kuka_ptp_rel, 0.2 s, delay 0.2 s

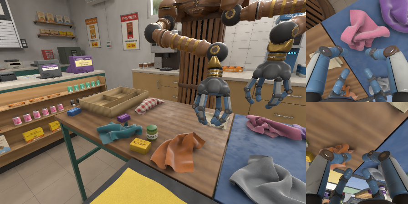R joints -12 76 -99 66 61 -69 14, 701 304 108, 33 8 -94, 27 95 18, 49, tips 0 -35 178, 33 0 178, 0 33 178, -33 0 178. L joints 86 93 -113 123 79 -69 -32, 480 486 159, 0 0 -100, -34 94 0, 72, tips 0 45 179, 45 0 179, 0 -46 179, -45 0 179. Torso joints 436. Base. Camera 1256 401 391, -77 -53 -36, -56 83 -2

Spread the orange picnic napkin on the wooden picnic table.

R: PTP_REL {A1 0.03, A2 -1.48, A3 -0.71, A4 0.68, A5 -5.23, A6 0.81, A7 7.60}
R: GRIP(41.5)
R: SET_index({index_x -0.4, index_y 0.0, index_z 1.0})
R: SET_middle({middle_x 0.0, middle_y -0.1, middle_z 1.1})
R: SET_ring({ring_x 0.1, ring_y 0.0, ring_z 1.1})
L: GRIP(71.2)
